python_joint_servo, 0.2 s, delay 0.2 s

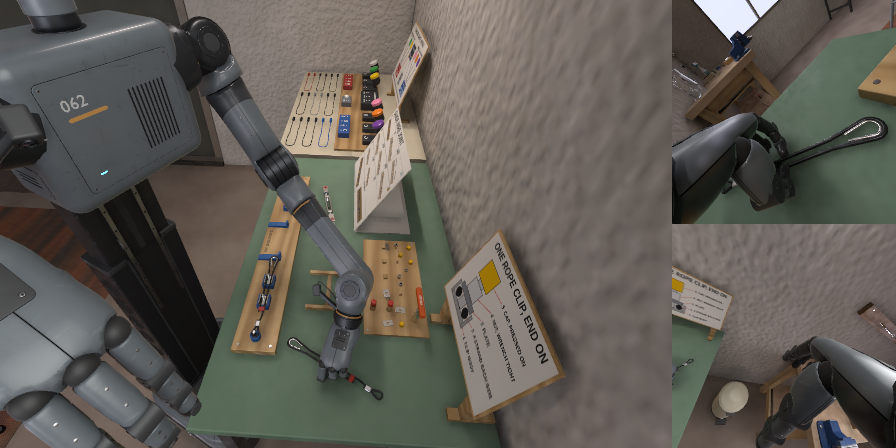R joints 26 50 7 138 54 -115 40, 477 -283 531, 0 0 -100, 100 0 0, 96, tips 17 -13 122, 29 106 123, 6 107 125, -18 107 121. L joints 25 9 -26 43 -116 51 95, 510 8 0, 1 0 -100, -19 98 0, 2, tips 17 -32 107, 25 -58 109, 6 -44 69, -13 -41 61. Torso joints 865. Base. Camera 671 -299 794, -34 65 -68, 88 47 2
right.servo_j([0.458, 0.876, 0.130, 2.404, 0.948, -2.007, 0.694])
right.gripper.move(0.096)
right.move_thumb(0.017, -0.013, 0.122)
right.move_index(0.029, 0.106, 0.123)
right.move_middle(0.006, 0.107, 0.125)
right.move_ring(-0.018, 0.107, 0.121)
left.servo_j([0.439, 0.158, -0.460, 0.749, -2.018, 0.888, 1.654])
left.gripper.move(0.002)
left.move_thumb(0.017, -0.032, 0.107)
left.move_index(0.025, -0.058, 0.109)
left.move_middle(0.006, -0.044, 0.069)
left.move_ring(-0.013, -0.041, 0.061)
torso.move(0.865)
base.move(0.000, 0.000, 0.000)

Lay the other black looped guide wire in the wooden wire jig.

right.servo_j([0.459, 0.876, 0.130, 2.407, 0.948, -2.009, 0.696])
left.servo_j([0.345, 0.276, -0.496, 1.077, -2.092, 0.941, 1.931])
left.gripper.move(0.000)
left.move_thumb(0.018, -0.037, 0.106)
left.move_index(0.025, -0.053, 0.107)
left.move_middle(0.006, -0.045, 0.066)
left.move_ring(-0.013, -0.042, 0.058)
